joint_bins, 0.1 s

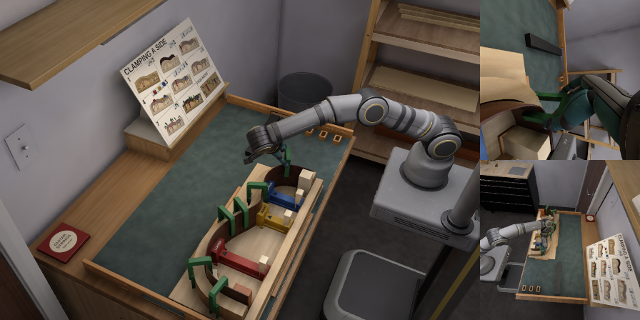R joints -26 57 16 53 -45 108 95, 475 165 141, -47 -23 -85, 41 -91 2, 39, tips 11 5 104, 12 76 105, 5 38 53. Torso joints 590. Base. Camera 158 1141 1105, 32 -65 -69, -90 -44 1

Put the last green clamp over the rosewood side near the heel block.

128 129 128 128 129 126 130 75 128 128 128 128 127 128 128 128 128 128 128 128 128
